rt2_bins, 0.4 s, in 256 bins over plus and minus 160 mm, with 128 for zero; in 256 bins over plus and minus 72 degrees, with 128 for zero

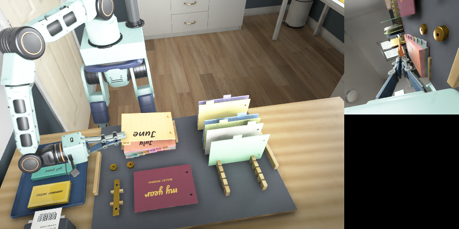R 477 30 102, -22 97 -11, -1 -12 -99, 3. Base. Camera 1020 153 745, -69 8 -72, 16 99 -5

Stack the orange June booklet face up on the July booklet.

0 128 128 122 128 128 128 255 128 128 128
